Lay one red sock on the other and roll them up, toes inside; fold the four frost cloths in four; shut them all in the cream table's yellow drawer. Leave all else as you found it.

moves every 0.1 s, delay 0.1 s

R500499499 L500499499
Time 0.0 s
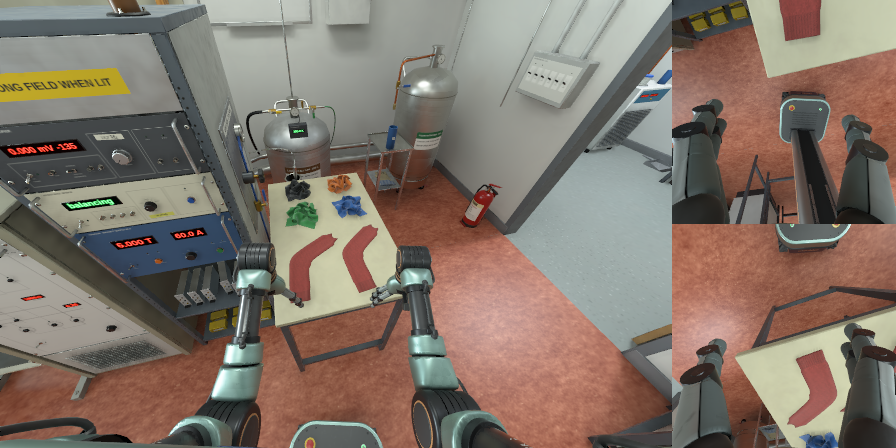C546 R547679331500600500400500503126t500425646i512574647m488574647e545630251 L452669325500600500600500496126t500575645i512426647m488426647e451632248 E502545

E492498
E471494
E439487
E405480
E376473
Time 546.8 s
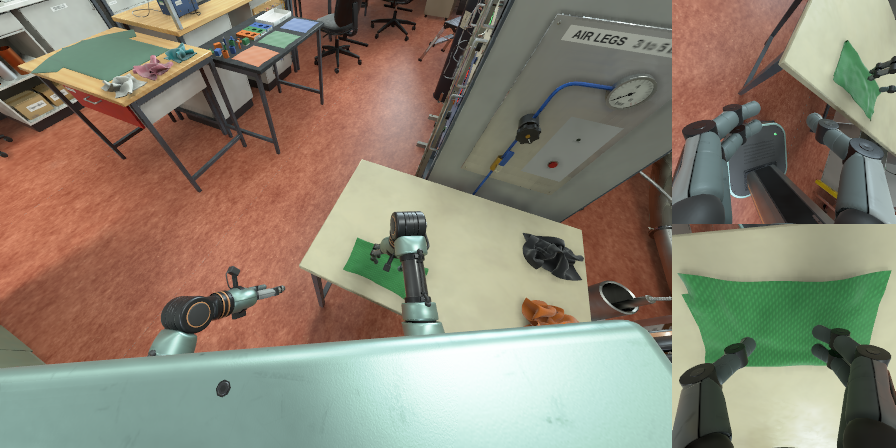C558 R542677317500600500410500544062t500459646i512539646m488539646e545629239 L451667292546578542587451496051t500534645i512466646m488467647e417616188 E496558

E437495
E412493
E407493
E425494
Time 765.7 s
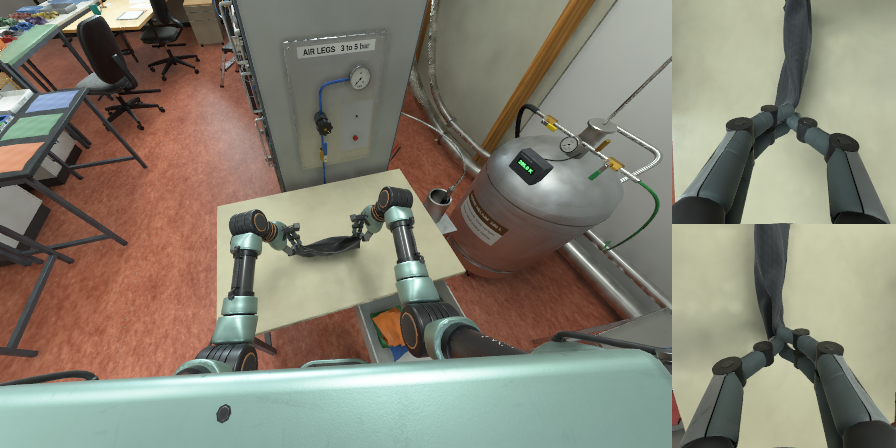C556 R518672355466592518480474594000t500491645i512501647m488501647e545623266 L464672343536588530520525405000t500512645i512503645m488500646e447628247 E497555

R508509474507500502500 L508509473507501498500
R507516475507500502500 L507515475508501499500
R507520477507500502500 L506519476508501499500
R507519478507500502500 L506518478508501499500
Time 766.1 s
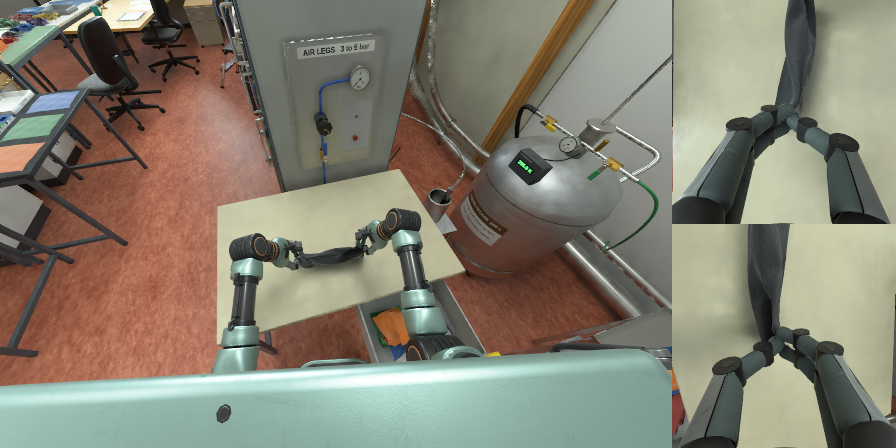C555 R521677346463589527481465592000t500491645i512500647m488501647e547628252 L467676334538584539519534408000t500512645i512503645m488500646e450630234 E497555

R507520478507500502500 L507520477507501498500
R507519478506500501500 L507519478507501498500
R506519479506500501500 L506519478507501499500
R506520479507500502500 L506519478507501499500
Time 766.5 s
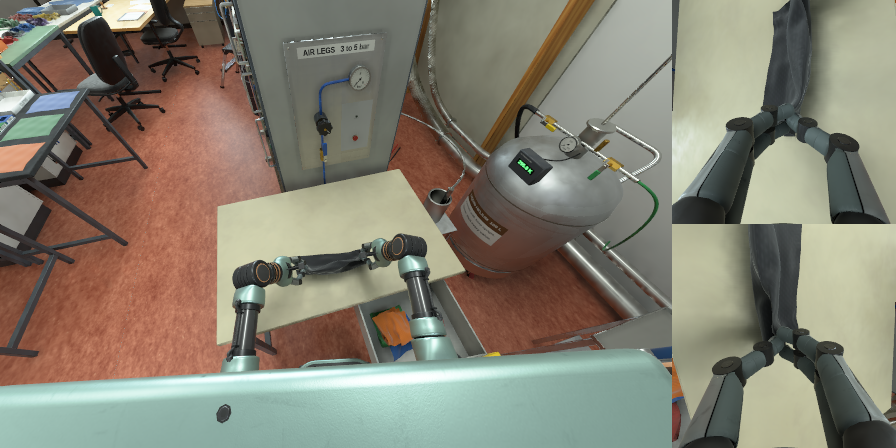C555 R524685337461585535481456588000t500491645i512500647m488501647e550630239 L469685326540579546519542411000t500512645i512503645m488500646e451630221 E497555

R506521478507500502500 L506520478507502499500
R507520478507500501500 L507520478507502499500
R506519479506500501500 L507520478507502499500
R506519480505500501500 L506519480506501499500
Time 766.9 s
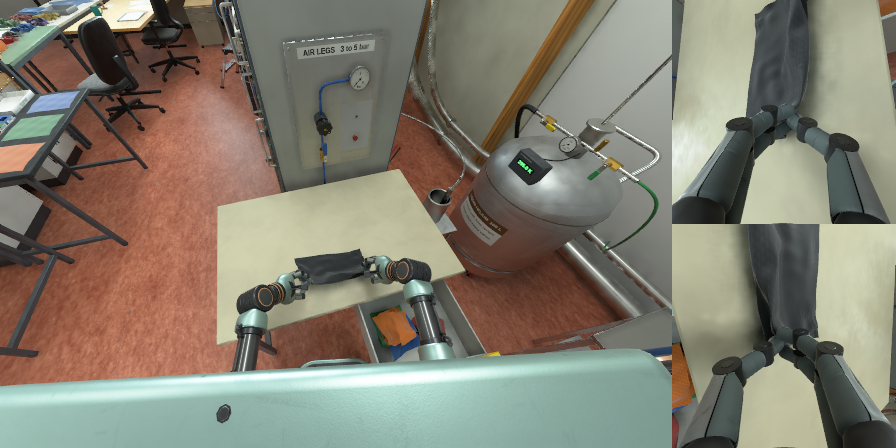C555 R526693329460581543482447583000t500491645i512500647m488501647e553631227 L472693317542574553517551416000t500512645i512503645m488500646e452628211 E497555

R505516484504500501500 L504516484505501499500
R504512488503500501500 L503512488
R502506494
L500501498501500500500
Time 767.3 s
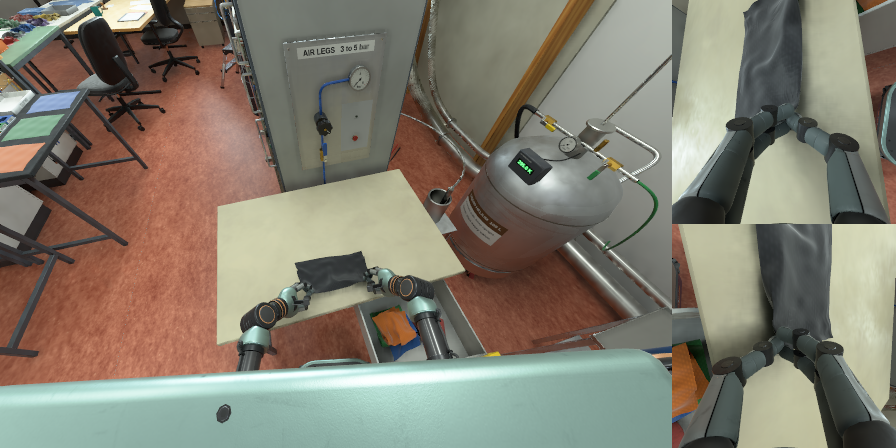C555 R528699324458578547483443580000t500491645i512500647m488501647e556630221 L474699311544570557517555418000t500512645i512503645m488500646e452627206 E497555

hold
L500500499500500500500
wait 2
R499500501 L501499500
hold
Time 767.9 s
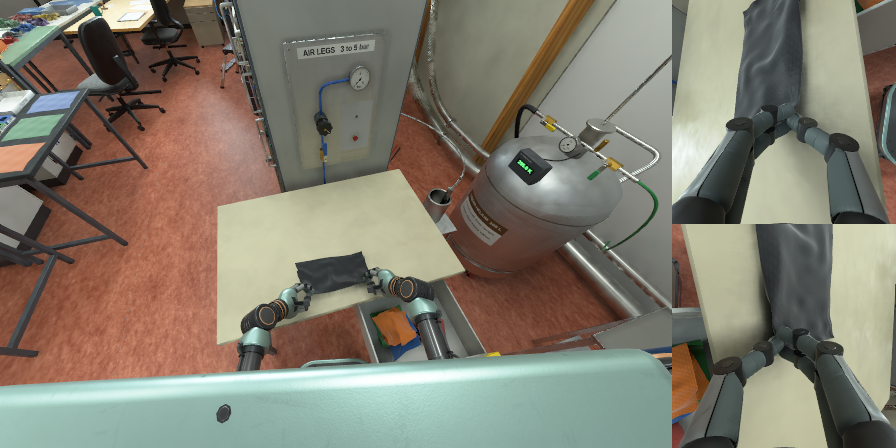C555 R528700323458578547483443580000t500491645i512500647m488501647e556630220 L474699311544570557517556419000t500512645i512503645m488500646e452627205 E497555

hold
L500499500
hold
hold
R500494501499500500500 L500494501499500499500
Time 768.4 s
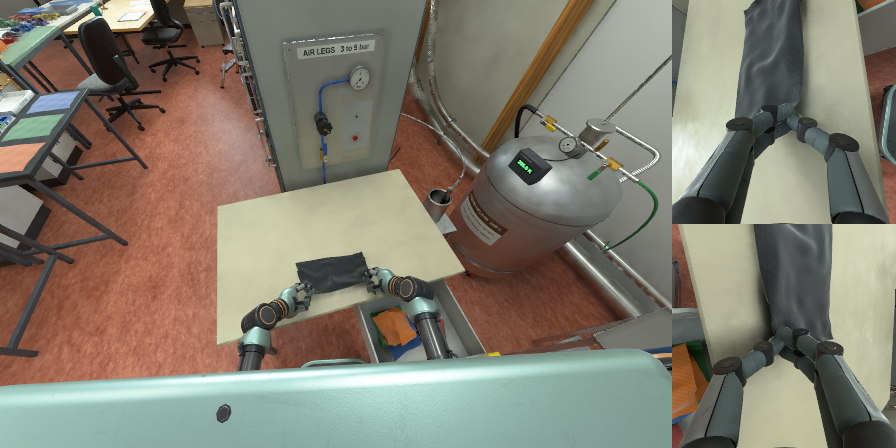C555 R528700324458578547483443580000t500491645i512500647m488501647e556630221 L474699312544570557517556419000t500512645i512503645m488500646e452627205 E497555

R499487502497499500500 L499487502497501498500
R499480503495499499500 L498481502496501497500
R499477502494499499500 L498478502495501497500
R499476501494500500500 L499476502494501497500
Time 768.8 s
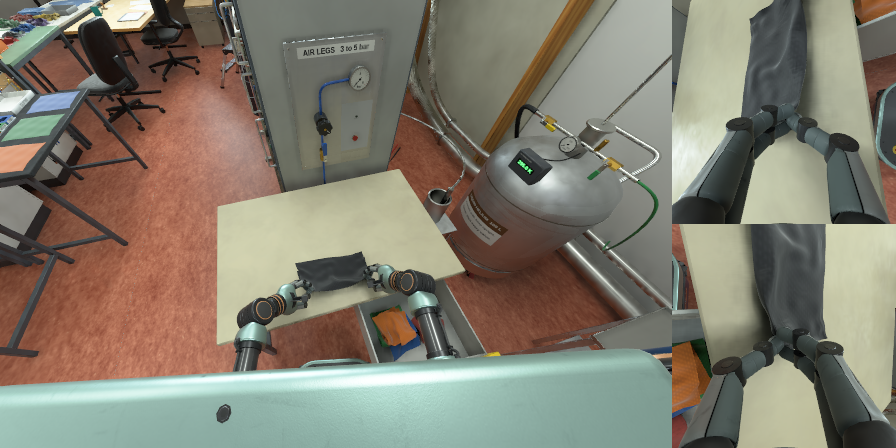C555 R528694325459581543482447583000t500491645i512500647m488501647e556630222 L474694312546571554518552416000t500512645i512503645m488500646e452627206 E497555

R500475500494500500500 L499475502494501497500
R500475500494500500500 L499475500494501497500
R500476500494499500500 L500476499495501497500
R499475500494499500500 L500476500495501497500
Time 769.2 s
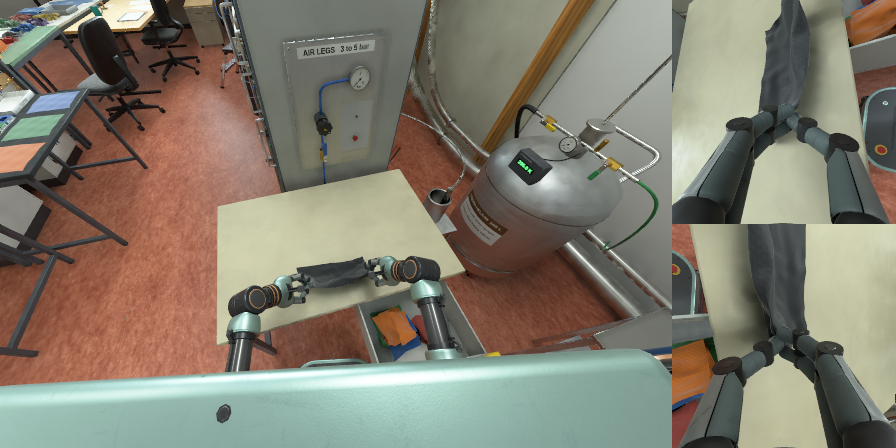C555 R528685325459584535482454587000t500491645i512500647m488501647e556630224 L474684313550573547519544412000t500512645i512503645m488500646e451627207 E497555

R500474500494499500500 L499475500495501497500
R500475499494500500500 L499475500495501497500
R500477499494500500500 L500477499495501497500
R500481499495499500500 L500481499496501498500
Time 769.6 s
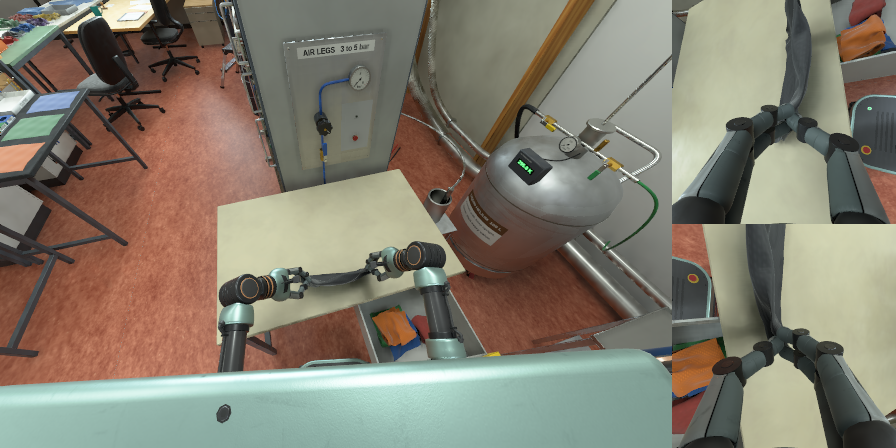C555 R528675325459587528481462590000t500491645i512500647m488501647e556631229 L474674313553574541519536409000t500512645i512503645m488500646e450628209 E497555

R500486499496499500500 L500486500496500498500
R499493504497500499500 L499493505496500500500
R497499511496500498500 L497499510495499501500
R494504518495500497500 L495504517494499503500
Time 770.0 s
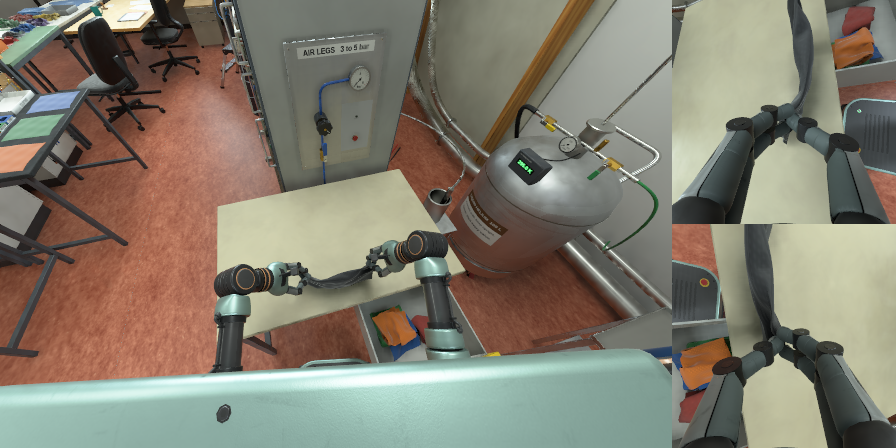C555 R527670326459588523480467592000t500491645i512500647m488501647e555631233 L473670314554576536519531407000t500512645i512503645m488500646e449629213 E497555

R493507520494501497500 L494508520493499504500
R493511520496501496500 L495511520494499505500
R494514518497501496500 L495514518495498505500
R495515516498501496500 L496515516496498505500
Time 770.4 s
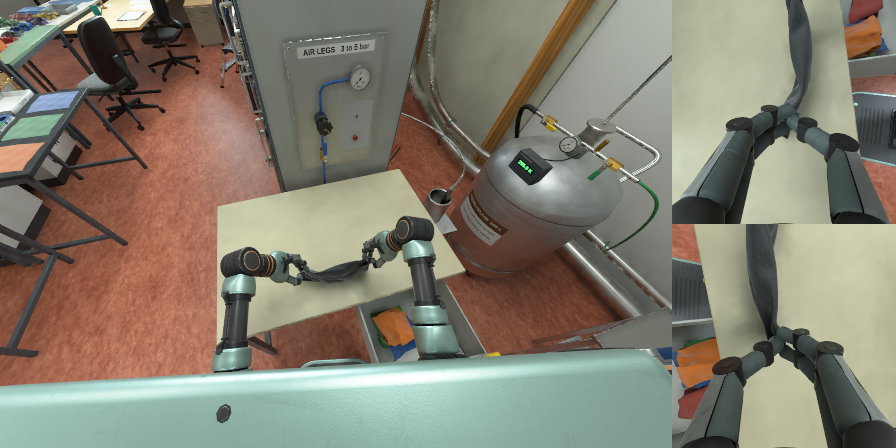C555 R525675334464592517480475595000t500491645i512501647m488501647e550630244 L471674322549582530520523405000t500512645i512503645m488500646e448630223 E497555

R495515516498501496500 L496515516496499504500
R495516516498501496500 L496516516496499504500
R495517516498501497500 L495518516497499504500
R495517516498500497500 L496518516497499505500
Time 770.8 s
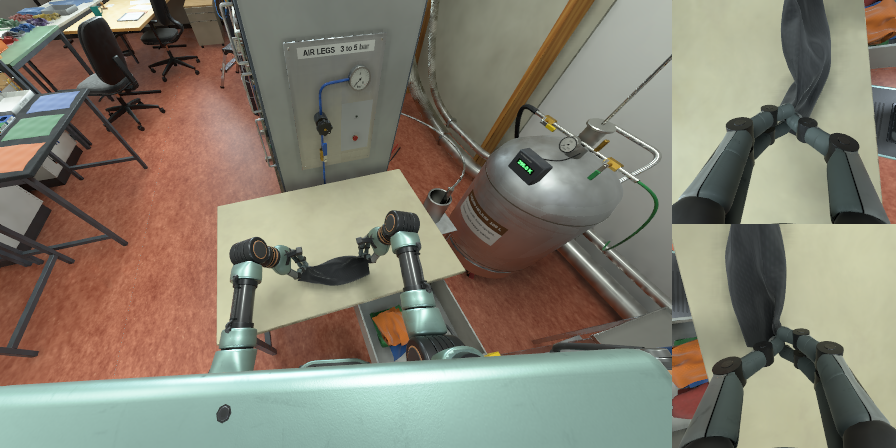C555 R523682341469594514480479596000t500491645i512501647m488501647e547628252 L469681329544586526520518404000t500512645i512503645m488500646e448630233 E497555

R495517516498500497500 L496517515497499505500
R495516515498501497500 L496516515496499505500
R495517516499501497500 L496517515496499505500
R495516516499501497500 L496516516497499505500
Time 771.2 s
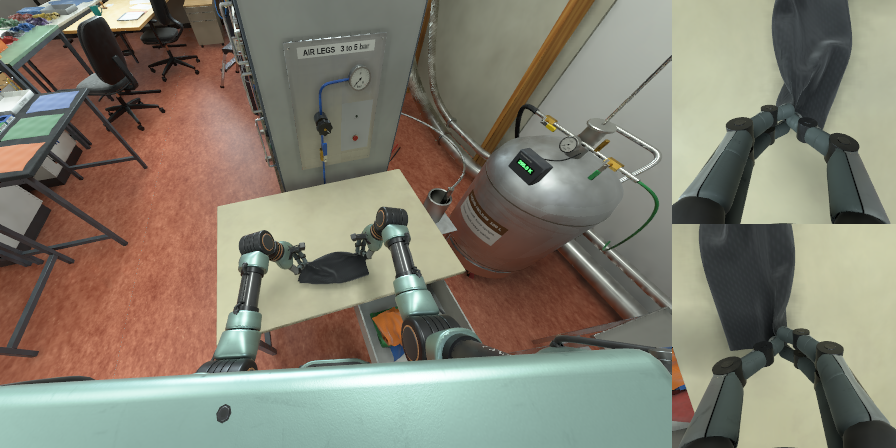C555 R521689347473596511480483596000t500491645i512501647m488501647e545625261 L467689335538590522520515403000t500512645i512503645m488500646e448629242 E497555

R495517517499500497500 L496517516497499505500
R496516516498500497500t500514494i500489494m500489495 L496517516497499505500
R496516515498500497500t500513494m500490495 L496517515497499506500
R497513511499501498500t500515493i500488494m500488494 L497513511498500505500
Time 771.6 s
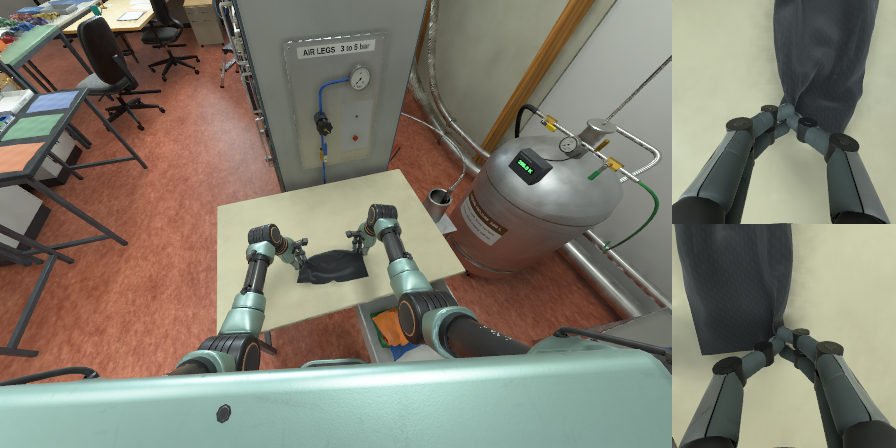C555 R519696354477597508479487597000t500491645i512501647m488501647e544620271 L466696342531593518521511403000t500512645i512503645m488500646e448627252 E497555

R498509507t500517491i500486492m500487493 L499508507498500503500
R499504502500500499500t500516492i500487493 L499504502499500502500
Rt500511495i500491495m500491496
hold
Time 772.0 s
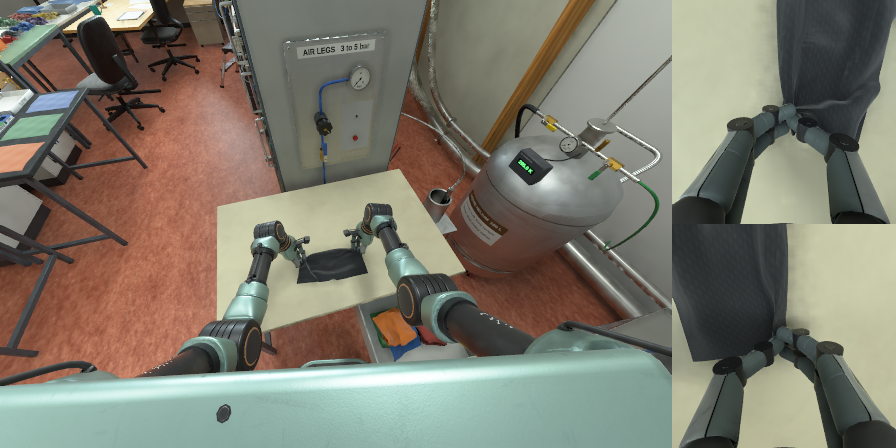C556 R518700357479597507479488597000t500492645i512500647m488501647e543615278 L465700345527595515520510403000t500511645i512504644m488500646e448624258 E497555

hold
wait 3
R501498499
hold
hold
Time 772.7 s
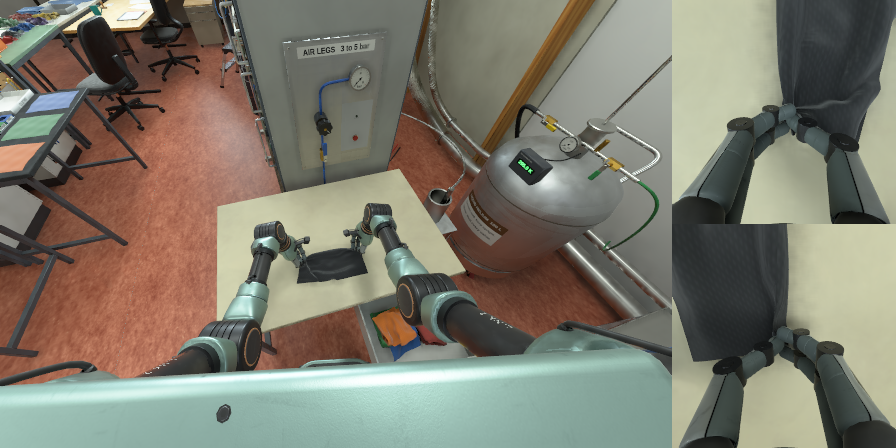C555 R518700357479597507479488597000t500491645i512501647m488501647e543615279 L465700345527595515520510403000t500511645i512504644m488500646e448624258 E497555

hold
R501492495501500501500 L501492495501500498500
R503483490 L502483491502500496500
R504475484502500502500 L503475486503500495500
R505470482502500503500 L504470483504501494500
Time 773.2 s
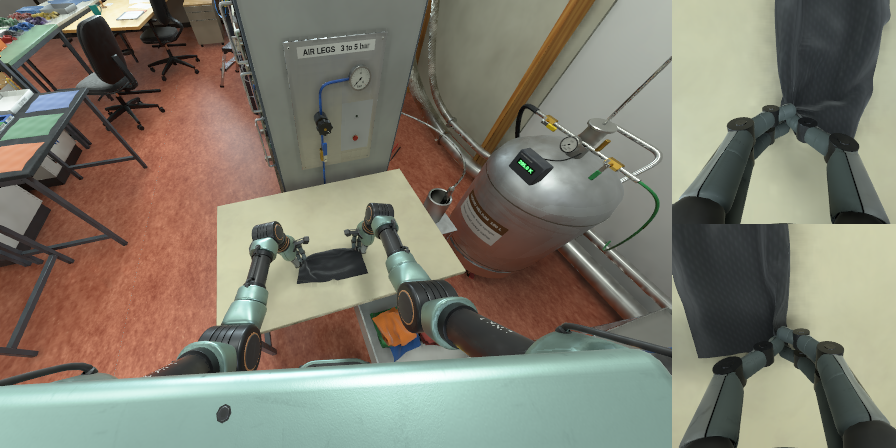C556 R519697355478597508479487597000t500491645i512501647m488501647e543618274 L465697343529594517520511403000t500511645i512504644m488500646e448625254 E497555

R505469480502499504500t500514493i500489494m500489494 L504469481505501493500
R506469481502499505500t500516492i500487493m500488493 L504469481505501493500t500487494i500506497m500511495
R506470480503499506500t500518490i500485492m500486492 L505470481505501493500t500485493i500508496m500513494
R506470480503499506500t500520489i500484491m500484491 L505470480505502493500t500482491i500509495m500514492
